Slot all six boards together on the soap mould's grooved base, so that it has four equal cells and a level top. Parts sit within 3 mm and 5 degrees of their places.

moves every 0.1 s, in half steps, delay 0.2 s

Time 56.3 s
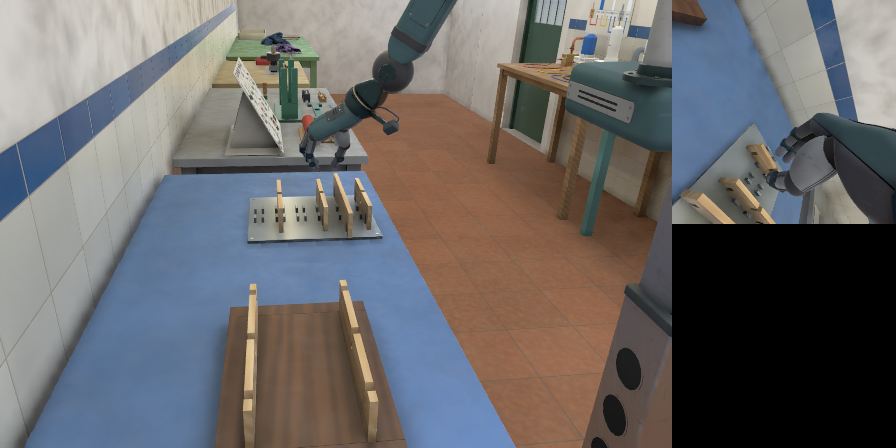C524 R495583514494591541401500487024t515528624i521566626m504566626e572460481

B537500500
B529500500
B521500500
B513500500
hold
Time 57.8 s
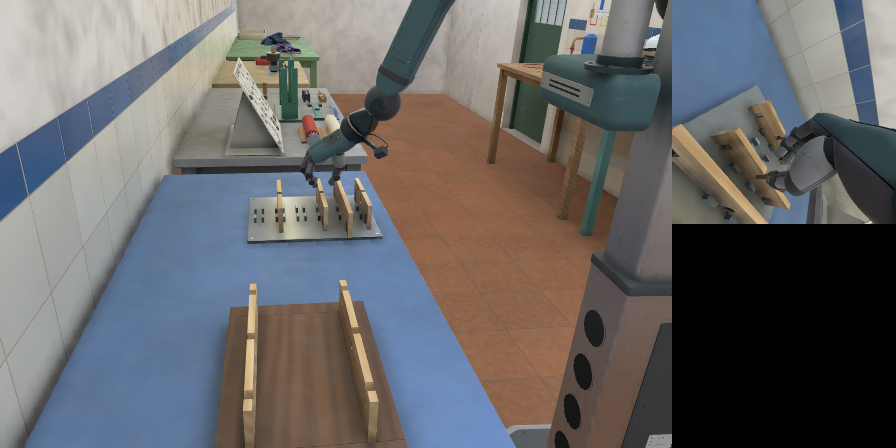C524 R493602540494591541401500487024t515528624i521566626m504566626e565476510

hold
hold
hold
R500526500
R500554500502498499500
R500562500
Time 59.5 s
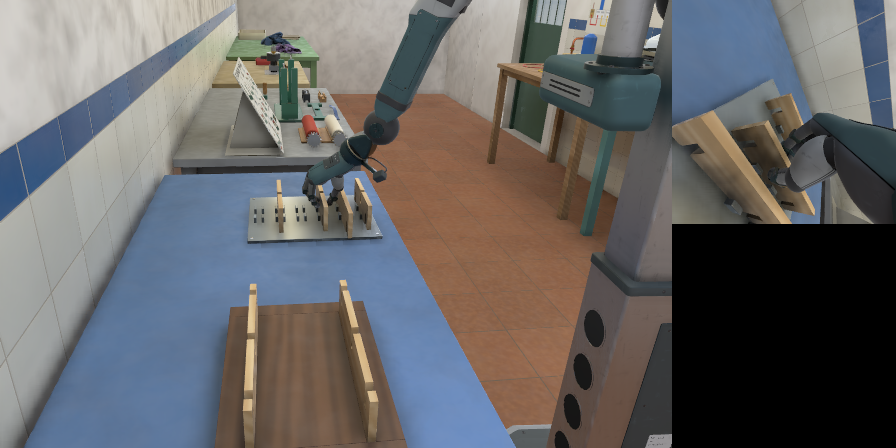C524 R493615540494591542401500486013t515533624i521561626m504560626e562488510

R500500500t500504499i500497499m500498499
Rt501511496i499494497m500496498
Rt502518493i499491495m500494497
Rt502518493i499489495
Rm500494497
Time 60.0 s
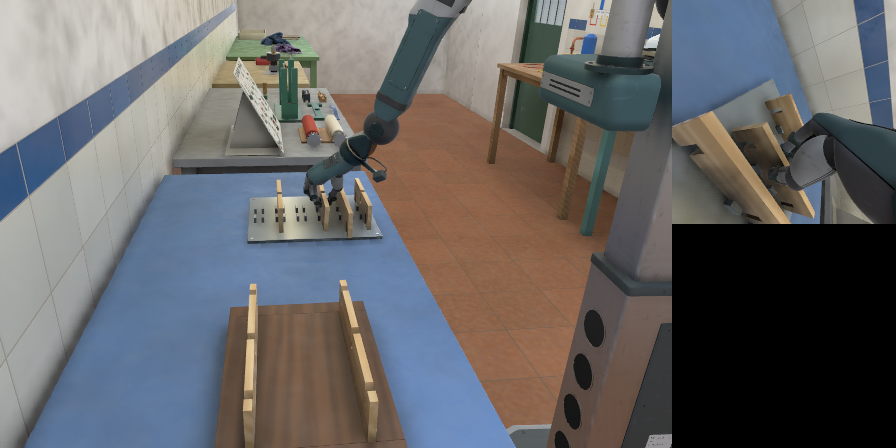C524 R493615540494591542401500486007t515534625i521556626m504556626e562488510

Rt501517495
hold
hold
R500480500
R500460500
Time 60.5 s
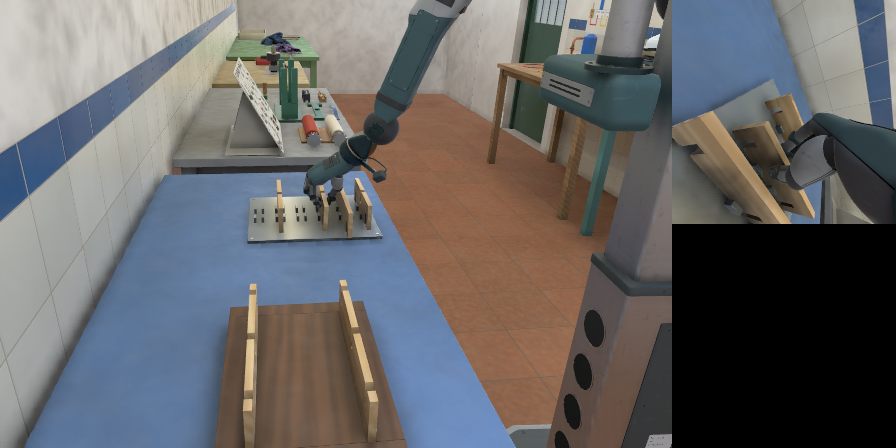C524 R493615540494590542401500486005t515536624i521556625m504555625e562488510

R500448500
R502446499
R501442502
R501436502
R501428502
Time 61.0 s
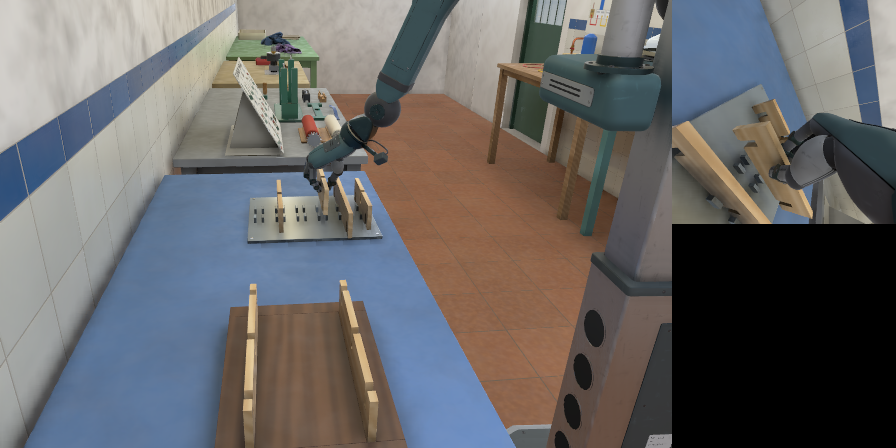C524 R493604540494591542401500486005t515536624i521556625m504556625e564479510

R502424506500502500500
R508430523500506500500
R517442537500508500500
R512466530
R506488513
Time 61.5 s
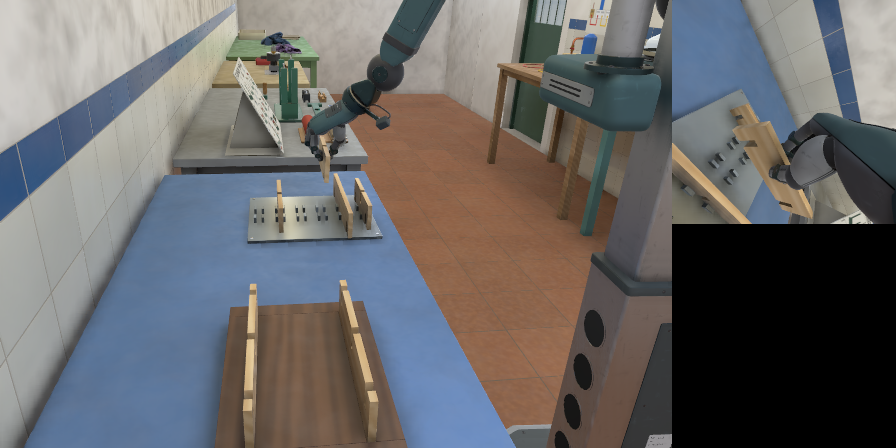C524 R494585543495591542401499489005t515536624i521556625m504556625e569464509

hold
hold
hold
B502500504
B505500510
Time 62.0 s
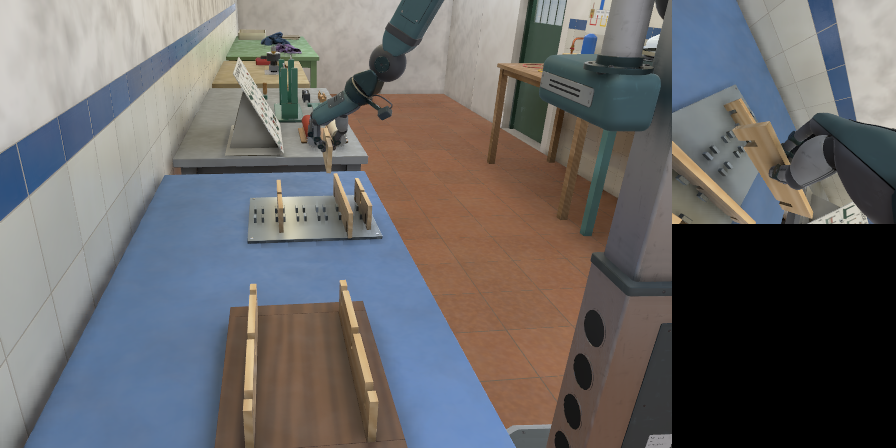C524 R495583545495590542400500490005t515536624i521556625m504556625e571460510

B508500518
B511500525
B515500532
R499500498 B518501539
B521501545
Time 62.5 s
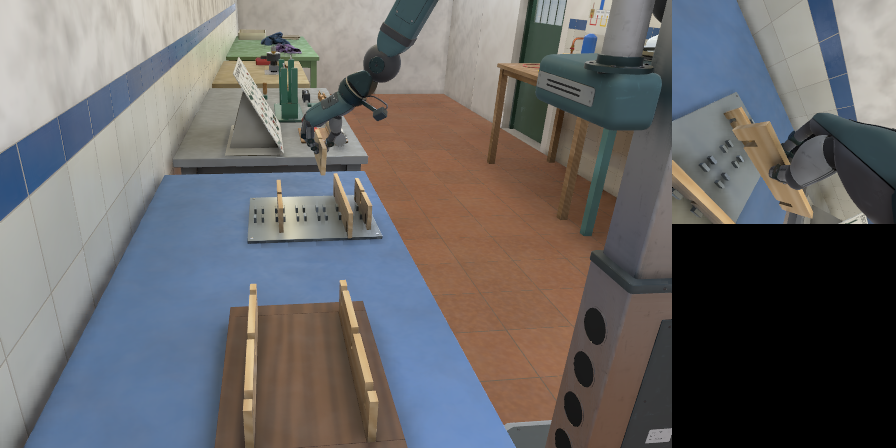C524 R490583541493590542401499484005t515536624i521556625m504556625e569460510

B524501551
B527501556
R500498500 B529502562
B531502567
B533502571
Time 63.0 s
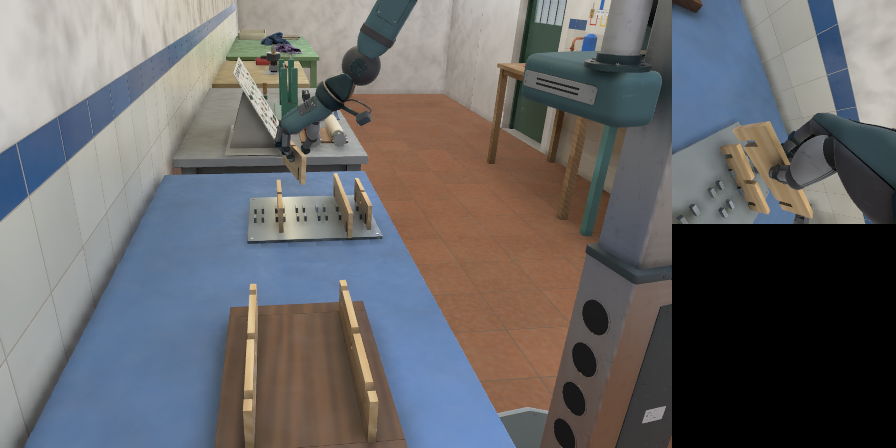C524 R478583526486591540405499469005t515536624i521556625m504556625e560461508

R500500500 B535503574
B537503579
B538503580
B538503581
R501500498 B539503585
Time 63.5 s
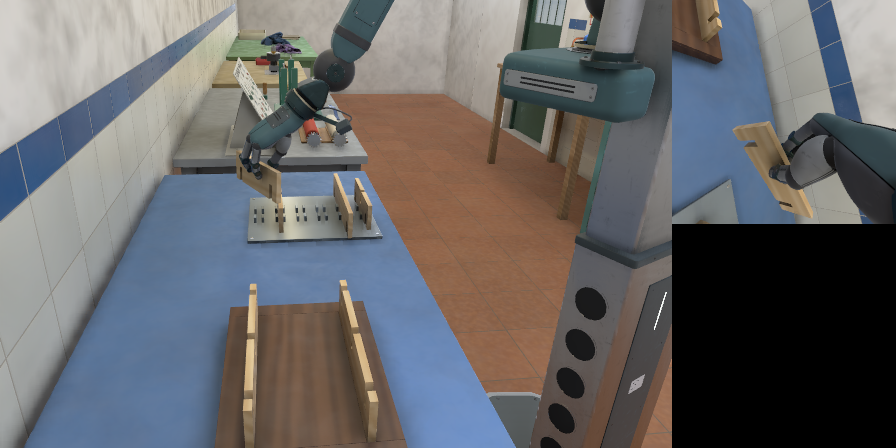C524 R463582494475591534419499442005t515536624i521556625m504556625e548460502

B540504585
B540504585
B540504584
B539503581
B539503580
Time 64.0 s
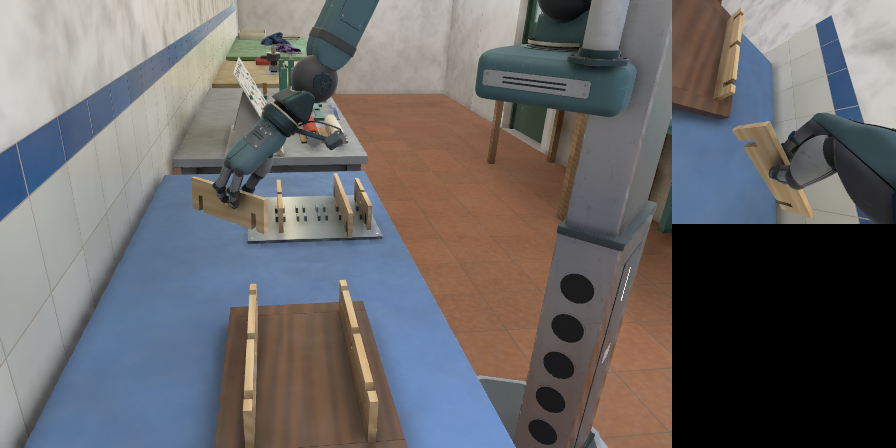C524 R459583456465591524441499419005t515536624i521556625m504556625e537460491

R500498500500500500500 B538503580
B536503578
R500500500 B534503574
Rt501517493m501494498 B532503569
B531503565
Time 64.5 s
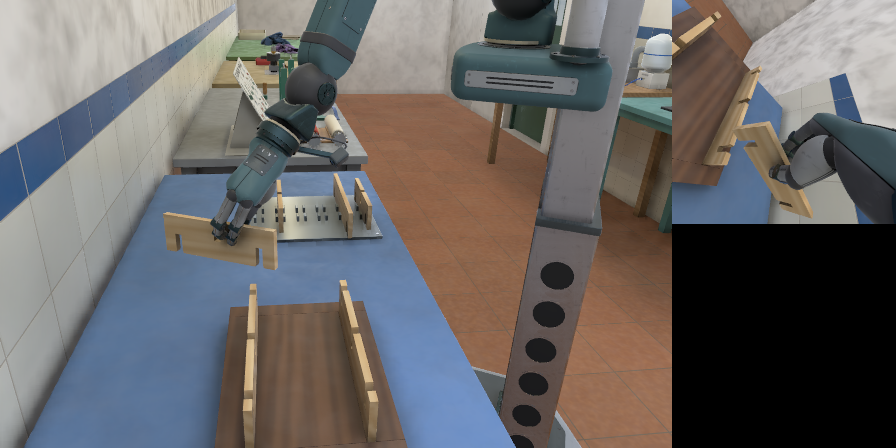C524 R465583422460591513468499405005t515536624i521556625m504556625e529460478

B528502559
B526502554
R501498502 B523502548
B521502543
B517502536
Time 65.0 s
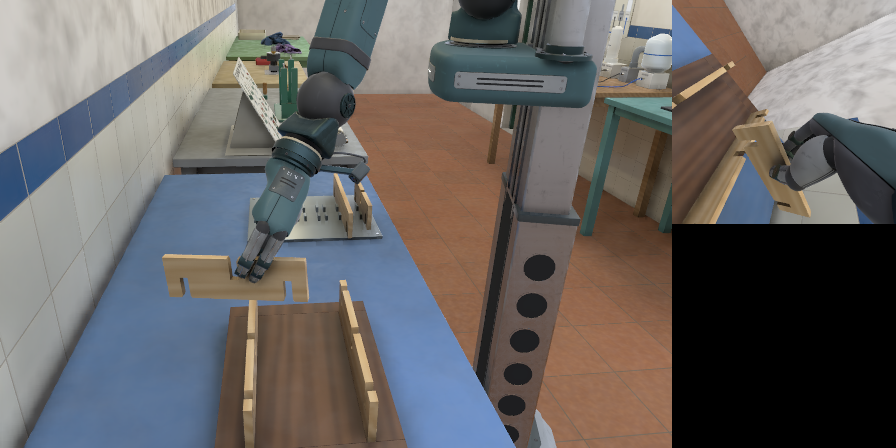C524 R475583400458591505488500401005t515536624i521556625m505556626e526461467

R498500501 B514501529
B510501523
B507501517
R499498502 B504501511
hold
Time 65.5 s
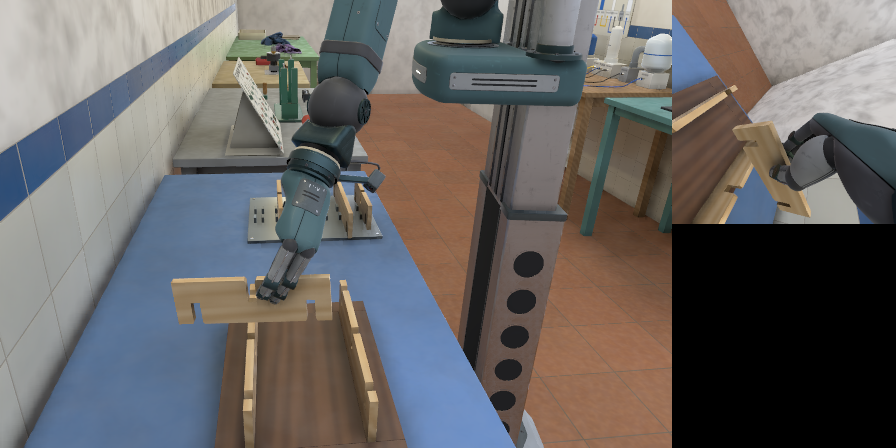C524 R483583387458591499501500400005t515536624i521556625m505556626e525461460

hold
hold
hold
hold
hold
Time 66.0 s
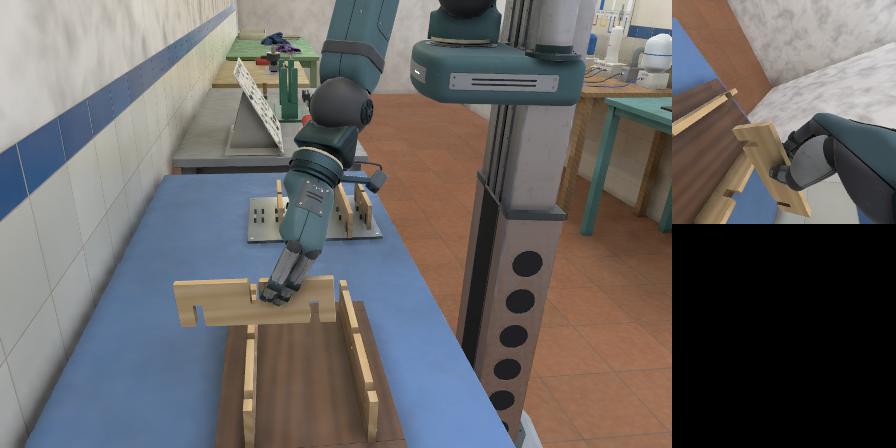C524 R484582386457590499502500400005t515536624i521556625m505556626e525460460

hold
R537500529500492506500 B500500500
R569504555499484511500
R572520559497484511500
R552538544498488509500
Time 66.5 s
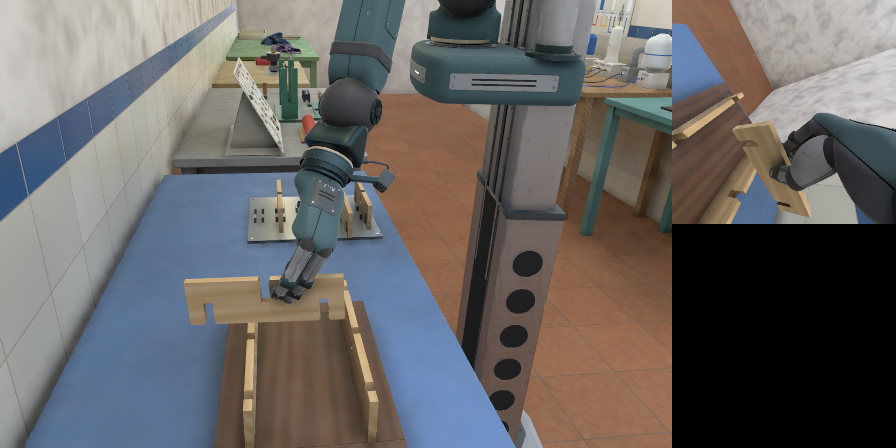C524 R489583390455589496507499400005t515536624i521556625m505556626e526459460

R525546522
R508540506
R502522501
R501506502500500500500
R500500500
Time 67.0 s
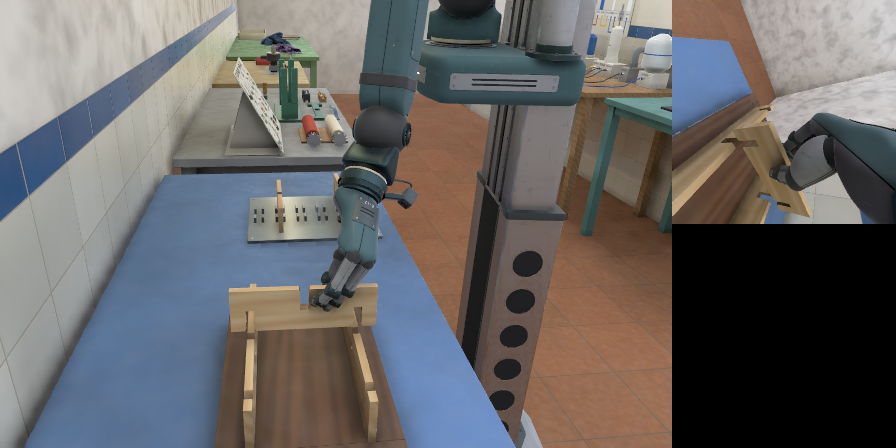C524 R498591397451587492514499401005t515536624i521556625m505556626e529461457

hold
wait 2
R501502502
R501508502499498502500
R501514502
R500516500
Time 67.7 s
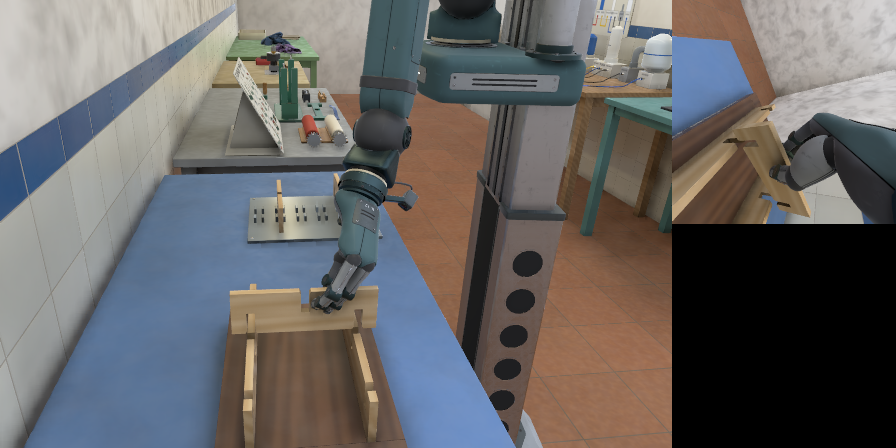C524 R498592397451587492514499401005t515536624i521556625m505556626e529462457

R498510501t502516494m500493496
hold
R501502502
hold
hold
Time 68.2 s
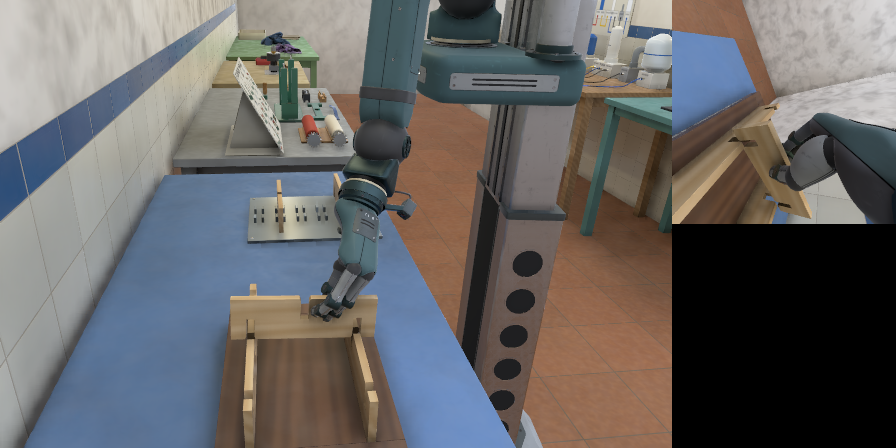C524 R498595397450586491515498401005t515536624i521556625m504555625e528465456

hold
R501508502502498501500
R502518501506498500500
R502524499
R502524499
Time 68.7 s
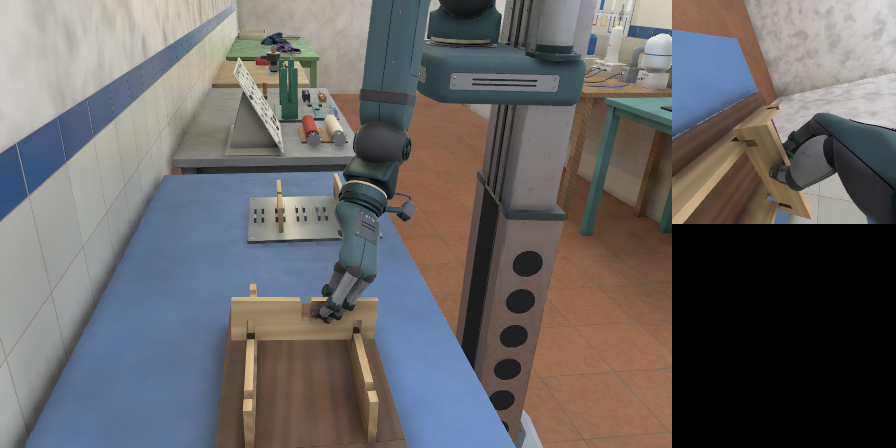C524 R498597398450586492516500401005t515536624i521556625m504555625e528465456

R501524502
R500520500
R500514500
hold
hold
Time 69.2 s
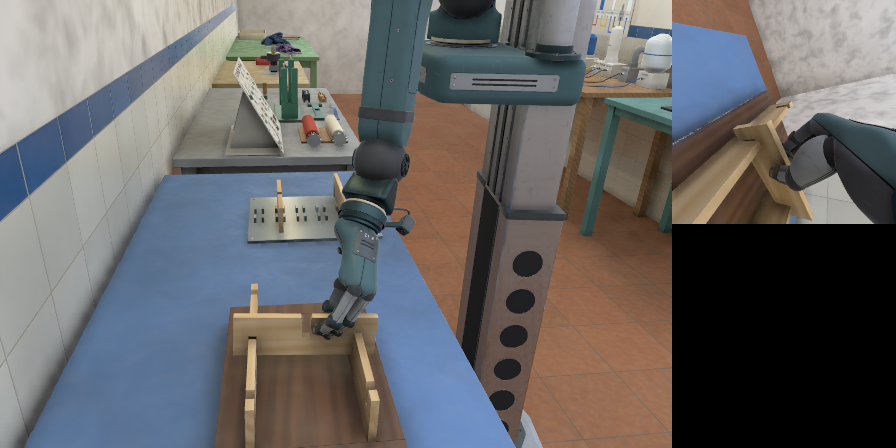C524 R498603398451587493516501401005t515536624i521556625m504555625e527471454

hold
hold
R501500498499498502500
R501500498499496504500
R501500498
R501502498500500500500
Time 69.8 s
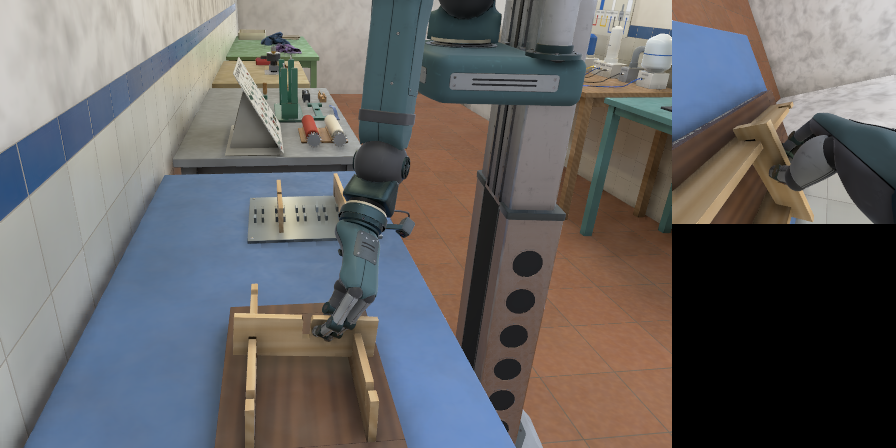C524 R499603397450586492517501401005t516536624i521556625m504555625e527471453

hold
hold
R501500502
hold
hold
hold
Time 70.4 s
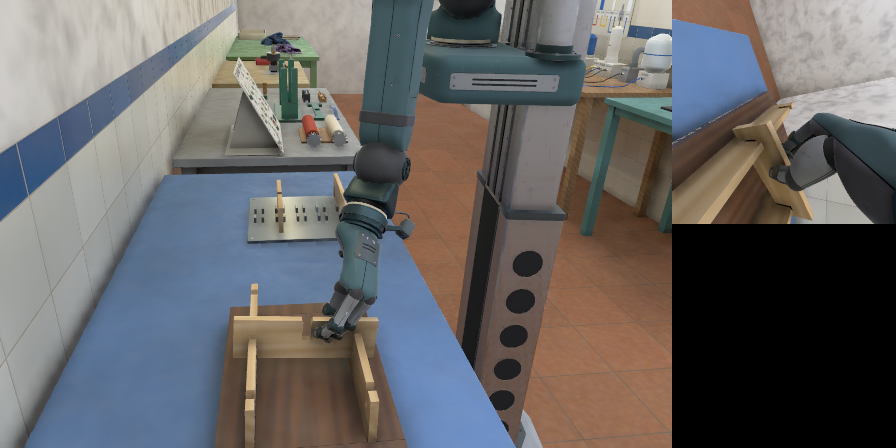C524 R499603397450586492518501402005t516536624i521556625m504555625e528472453

R501498504
R502496506
hold
hold
hold
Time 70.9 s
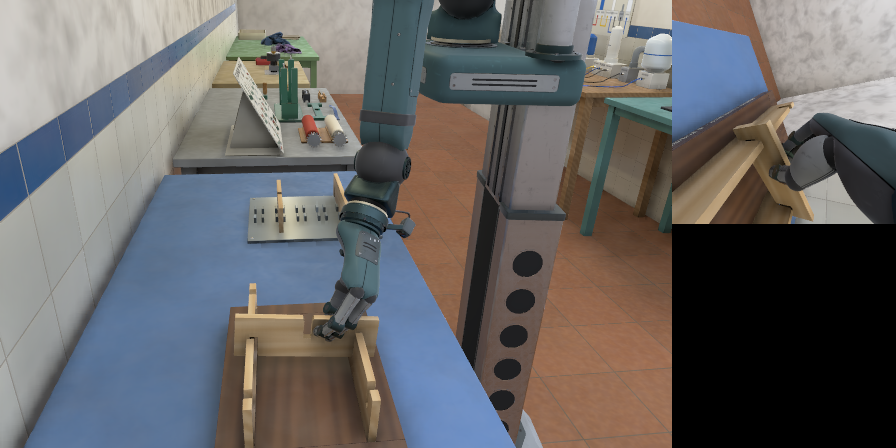C524 R499603398450586492518501402005t516536624i521556625m504555625e528471453

hold
hold
Rt500517494m500494498
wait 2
R499498496502500499500
R499496490
R500498494502500499500
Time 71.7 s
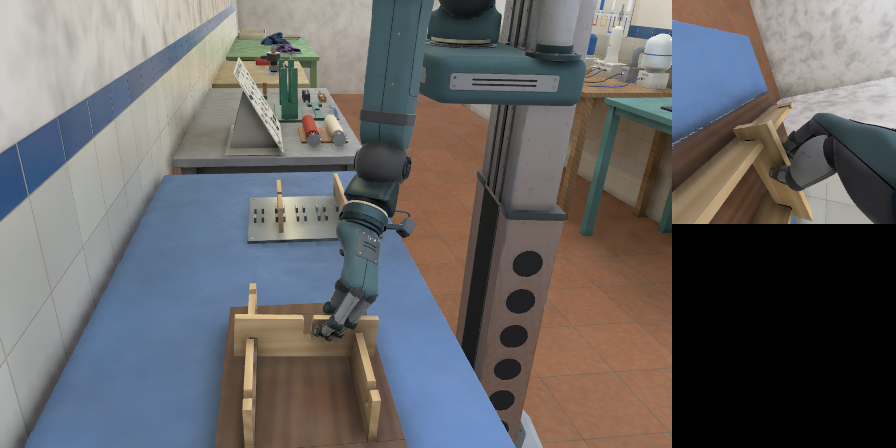C524 R499603398450586492518501402005t515536624i521556625m504556626e528471453

R501500498
R502502499
hold
hold
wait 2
R500500500
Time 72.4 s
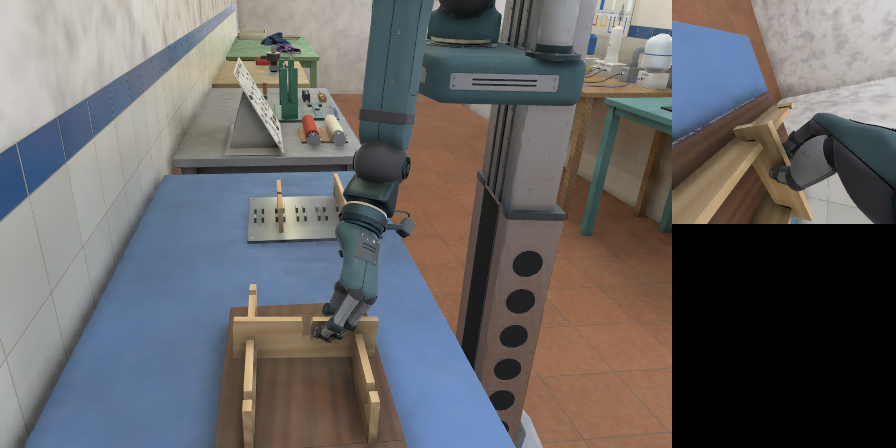C524 R499603397450586493518502402005t515536624i521555625m504555626e528471453

R500502500
R501510502498500501500
R501516504
R501522502498500501500
R500522500
R500522500
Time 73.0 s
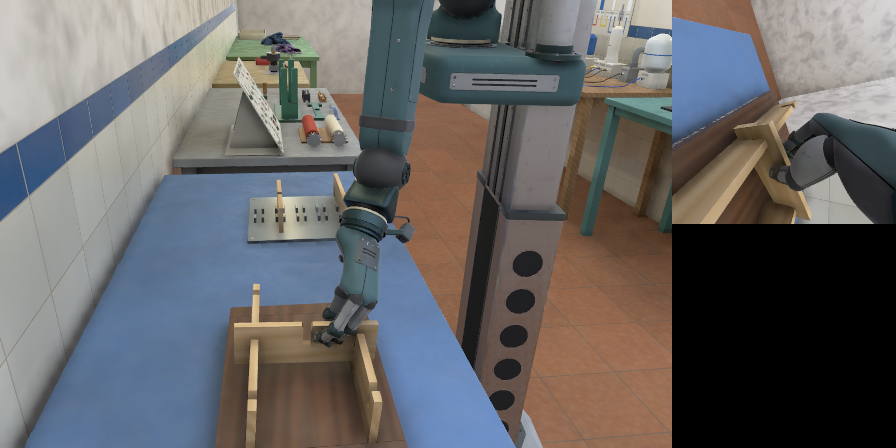C524 R499605397450586492518501402005t515536624i521556625m504555626e527473453

R502520501
R502514501
hold
Rt504517494m501493496
hold
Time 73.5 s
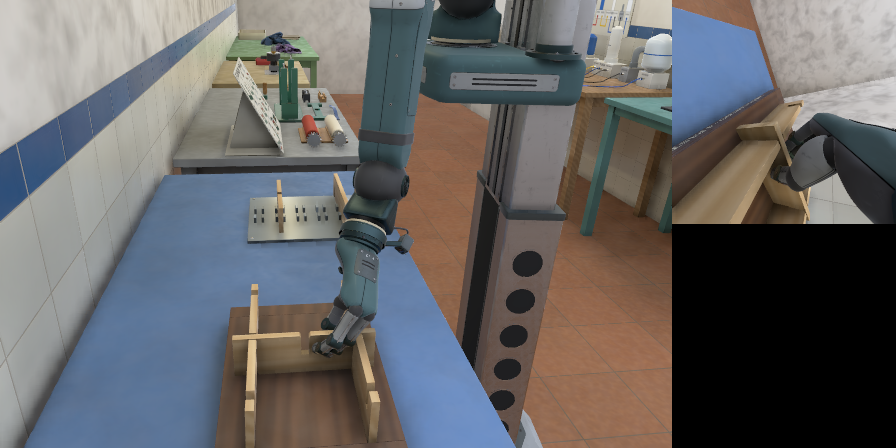C524 R499609397449586491518500402005t513536624i521555625m504555626e527477452

R502508501
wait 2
Rt504513496i500492497m500495498
Rt501504499i500497499m500498499
Rt500499500i500501500m500501500
Rt500497500i500503500m500504500
Rt500496500i500505500m500505500
R500500500t501495500i500507500m500507500
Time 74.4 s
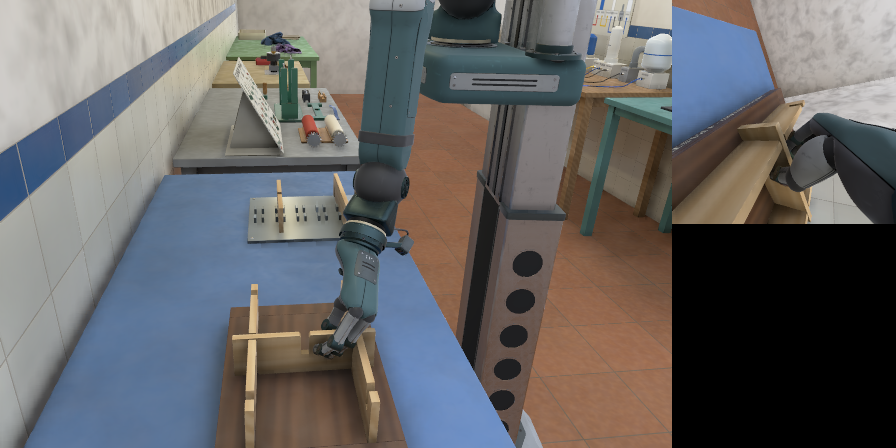C524 R499610397450586491518500402006t513534624i521556625m504555625e527478452

Rt502498500
Ri500503500
R500496500t501498500i500504500m500504500
R500478500i500503500
R501460502
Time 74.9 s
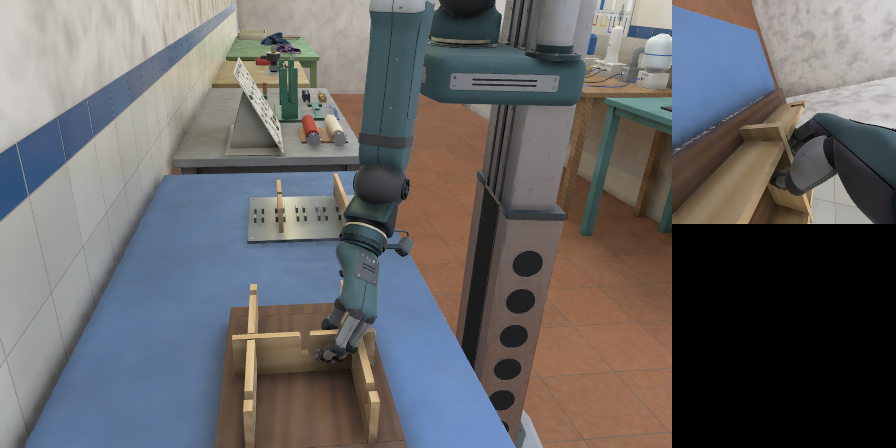C524 R499611397450586492518501402019t514530624i521563625m504563625e527478451

R501446502
R499440502
R495432505500502500500
R487428512499504498500
R473428528499510498500
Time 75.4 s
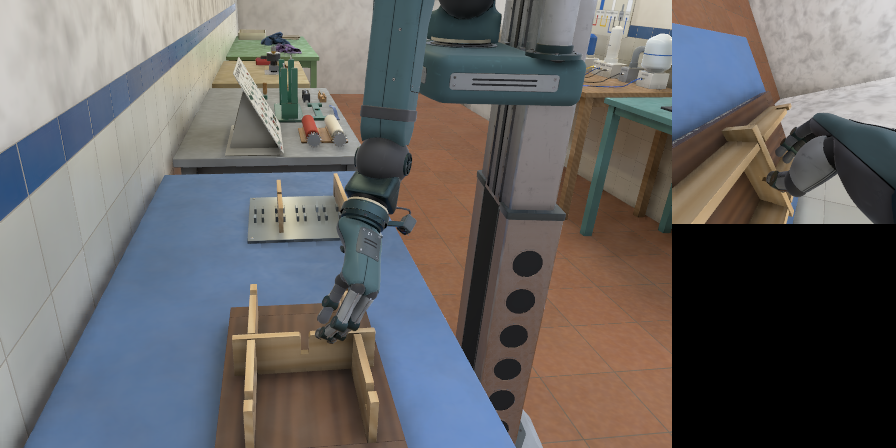C524 R499600397450586491518501402024t515528624i521566625m504567625e528469454

R458436549501516496500
R443458570500522494500
R436480582500526494500
R434494591500528494500
R437498594498528494500
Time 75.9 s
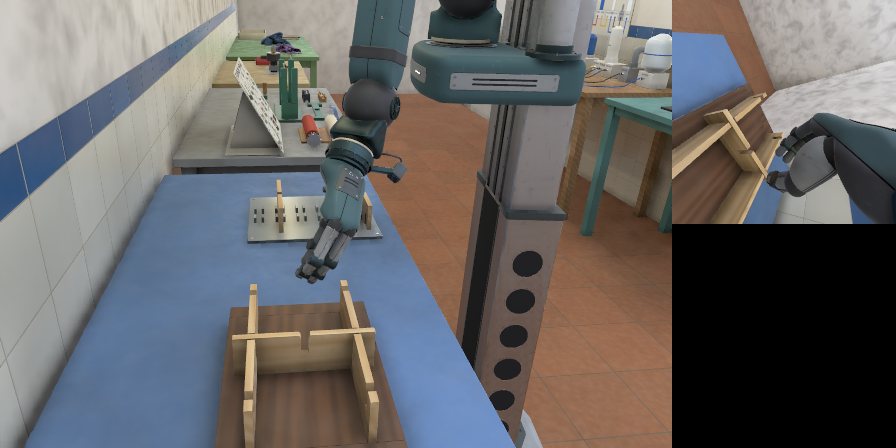C524 R491583407452587497507500400024t515528624i521566625m504567625e526453464

R442500599498528494500
R447500602500530494500
R450500605500530494500
R455500608498530494500
R462498608498530494500
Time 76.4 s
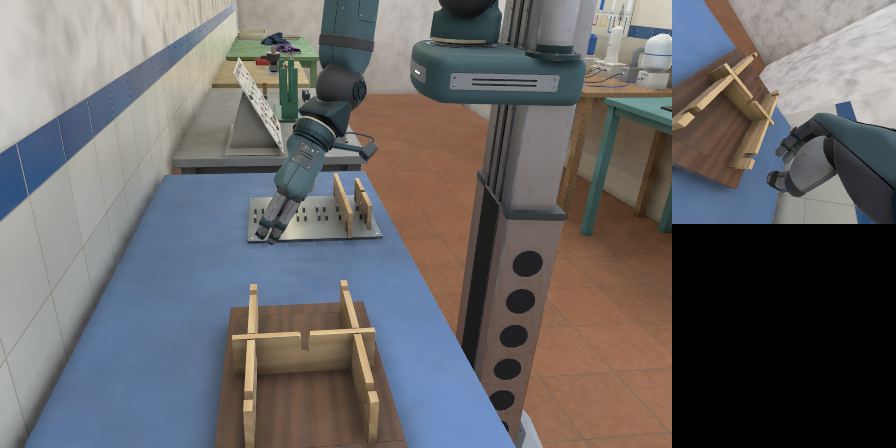C524 R477583432458590508481499402024t515528624i521566625m504567625e516448475

R468498610498532494500
R475500611498532492500
R480500614498534492500
R486500614496534495500
R492500614496534495500
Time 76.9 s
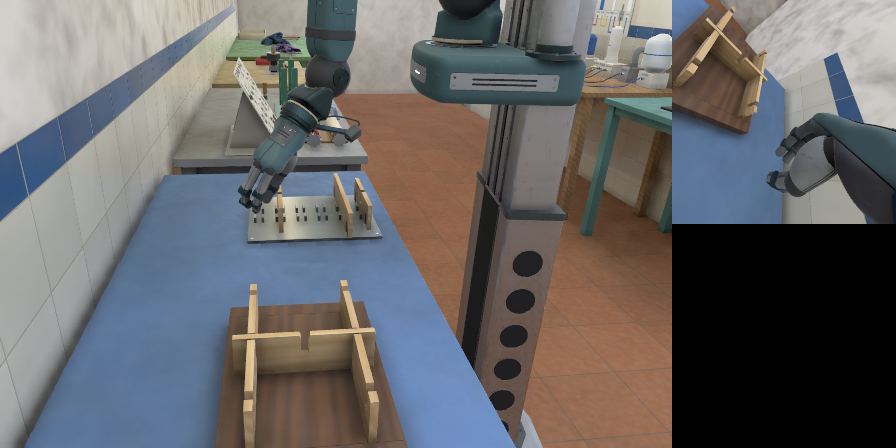C524 R469582461467593516454499411024t515528624i521566625m504567625e507445487

R499500616496536495500
R505500609496534495500
R505500569499522496500
R499500527
R498500507
